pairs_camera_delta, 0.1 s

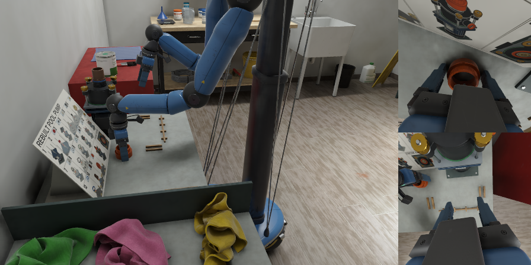R -263 -234 1371, -32 86 41, -26 -49 83, 58. L -319 83 1259, -1 86 51, -34 -48 81, 86. Base. Camera 724, 1 -86 -50

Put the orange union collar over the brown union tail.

L: position x=+0 y=+0 z=+0 rotation rx=+0.0 ry=-0.2 rz=+0.4 grip=-20 | base forward=+0 left=+0 turn_left=+0.0
